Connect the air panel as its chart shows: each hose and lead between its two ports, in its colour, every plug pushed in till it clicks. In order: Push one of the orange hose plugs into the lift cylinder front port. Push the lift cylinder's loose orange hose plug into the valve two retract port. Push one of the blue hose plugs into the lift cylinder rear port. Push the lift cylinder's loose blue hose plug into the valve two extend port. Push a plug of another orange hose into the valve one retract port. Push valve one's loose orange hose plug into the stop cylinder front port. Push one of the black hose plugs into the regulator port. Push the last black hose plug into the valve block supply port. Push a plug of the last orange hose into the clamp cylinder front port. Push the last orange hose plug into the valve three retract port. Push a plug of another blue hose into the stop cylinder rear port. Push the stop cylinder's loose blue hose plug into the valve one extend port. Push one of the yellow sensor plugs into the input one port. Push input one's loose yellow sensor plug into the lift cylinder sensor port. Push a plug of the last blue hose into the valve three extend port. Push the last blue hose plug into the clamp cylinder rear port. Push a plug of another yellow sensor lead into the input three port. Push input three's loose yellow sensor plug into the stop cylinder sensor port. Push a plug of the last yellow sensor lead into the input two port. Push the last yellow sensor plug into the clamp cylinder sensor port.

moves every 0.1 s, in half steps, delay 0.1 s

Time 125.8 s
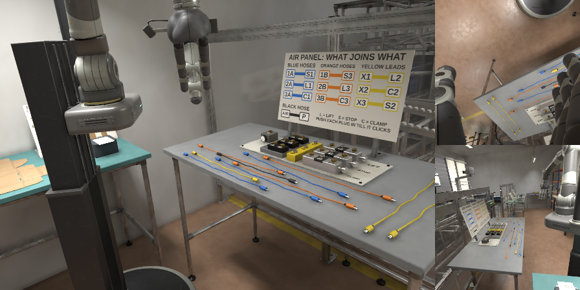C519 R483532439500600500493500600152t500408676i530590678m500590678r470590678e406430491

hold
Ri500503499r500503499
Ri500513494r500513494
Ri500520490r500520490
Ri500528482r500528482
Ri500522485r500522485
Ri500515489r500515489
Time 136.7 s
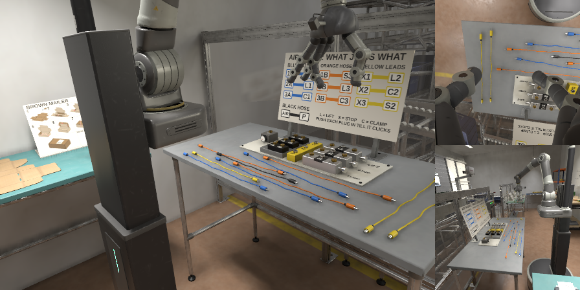C519 R574537455505599488439513579078t500448676i530625657m500549678r470625657e480430459

R507516490490502493500
R508516491488502491500e502498516
R511514494488500491500e502498519
R509514496488500491500e501500514
R511516494489500488500e500500513
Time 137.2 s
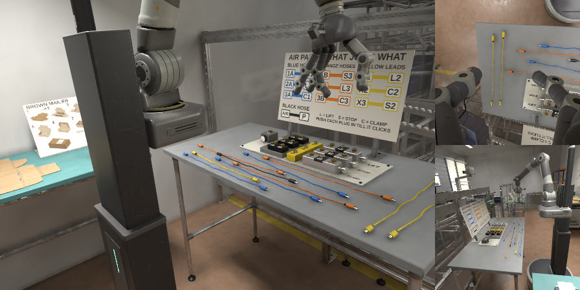C519 R577541452512597477442525577078t500448676i530625657m500549678r470625657e481430462

R514516495490500487500e500498513
R514514499490498487500e501498514
R512514503490498487500e499498516
R512514506491498484500e496498515
R513514510494496485500e496498515
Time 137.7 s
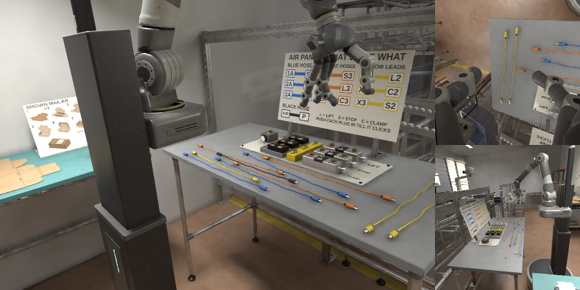C519 R581545452523592469445539574078t500448676i530625657m500549678r470625657e481430465

R515514514495494484500e496498515
R513514518498494484500e496498515
R510514523499492486500e496498515
R508514527499492486500e496498515
R506516531502490486500e495498514
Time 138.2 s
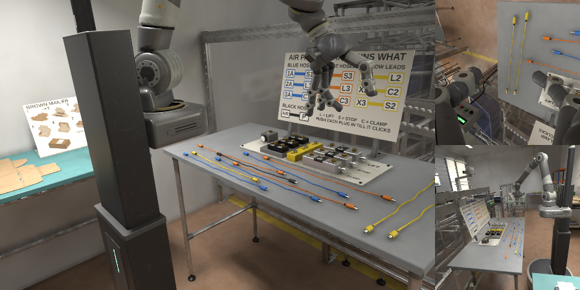C519 R585549456538587467448549570078t500448676i530625657m500549678r470625657e481429469

R505518536505490486500e494498515
R501518542508488487500e494498515
R496518545509488488500e491498514
R493516548510486490500e491498514
R493514550511484492500e490498513
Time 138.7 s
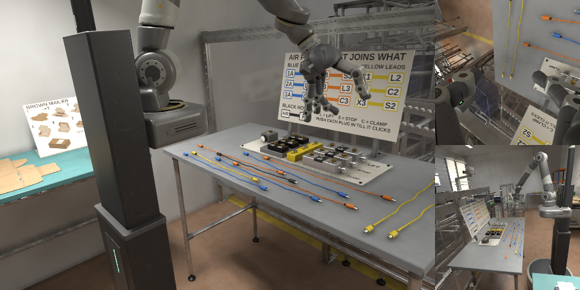C519 R585554468551583477447551567078t500448676i530625657m500549678r470625657e479429473

R491512552510484493500e490498513
R489510553508482494500e488498511
R489504556509478496500e487496510
R491496554509476496500e486496508
R493492550506476495500e483496508
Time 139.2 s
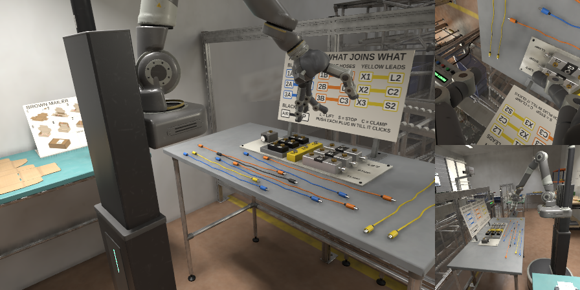C519 R583556483558581494438549561078t500448676i530625657m500549678r470625657e477428477

R495488551502474496500e484498505
R495484551501472494500e482498503
R494480549501470494500e481496502
R492476553499466496500e479496498
R491476549496468495500e480496497
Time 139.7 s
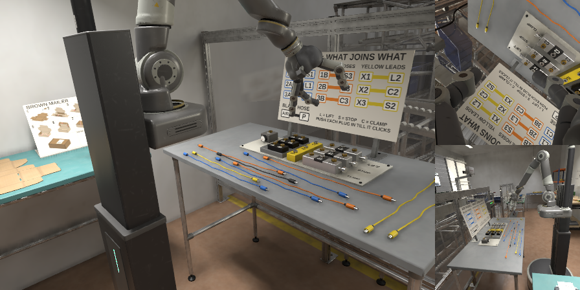C519 R582552498561578511426551544078t500448676i530625657m500549678r470625657e472427478

R489480546498470497500e482496496
R485482544497470500500e484498495
R483486540497472500500e486498495
R480492540496472501500e492498499
R478498541495472504500
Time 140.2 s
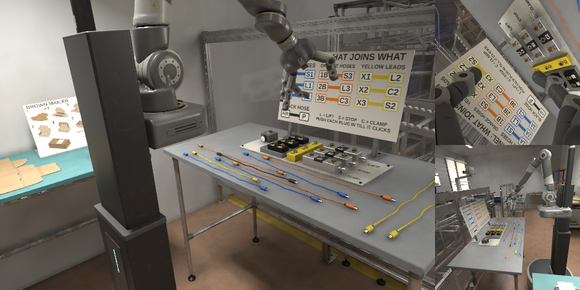C519 R578548510558578525418554520078t500448676i530625657m500549678r470625657e467427477

R477504540495474506500
R476512535493476508500
R476516535493476510500e510504523
R477522532491478512500e511504534
R475526534490478513500e514506542
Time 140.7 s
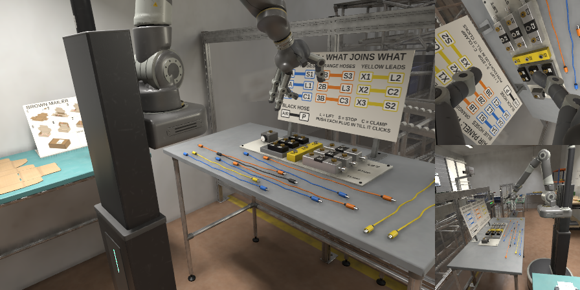C519 R571550520545583532413549496078t500448676i530625657m500549678r470625657e468427480

R477528530487480512500e515508546
R478528524487482512500e511510552
R480526523484484512500e508512554
R480526520483486510500e505514556
R479522516483486510500e500514557
